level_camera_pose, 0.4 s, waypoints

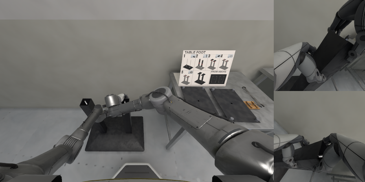R -105 726 498, 36 93 0, 1 0 100, 70, tips 12 7 134, 25 93 135, 6 94 135, -11 94 131. L -116 816 498, 91 41 0, 0 1 -100, 70, tips 11 -6 134, 25 -92 136, 7 -93 135, -10 -93 131. Base. Head 0 48. Camera 1402, 0 75 67, 100 0 0
R474682374536593500501500600070t500500500i500500500m500500500r500500500 L471704375591541500500501400070t500500500i500500500m500500500r500500500 B500500500 E500500

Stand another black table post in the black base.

R474681374536593501500499600055t503538494i499480498m500489498r500494500 L471703374591541500500501400055t494461493i499520498m500512498r500505499 E499500
